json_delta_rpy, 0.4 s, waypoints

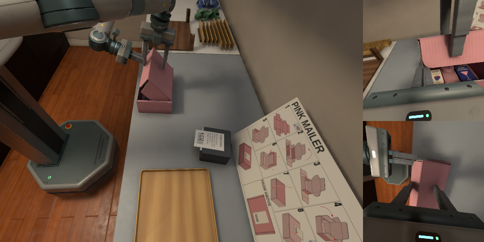R 635 52 166, -17 0 -98, 98 -7 -17, 70. L 624 132 110, 91 -5 -41, -5 -100 1, 2. Base. Camera 685 -613 660, 9 58 -81, 100 -6 6

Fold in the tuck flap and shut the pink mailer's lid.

{"right": {"position": {"x": 4.7, "y": -0.3, "z": -10.7}, "rotation": {"roll": 0.1, "pitch": -0.1, "yaw": -0.3}, "grip": 0.53}, "left": {"position": {"x": -1.8, "y": -2.0, "z": 1.4}, "rotation": {"roll": 0.0, "pitch": 0.3, "yaw": -0.6}, "grip": 0.00}}
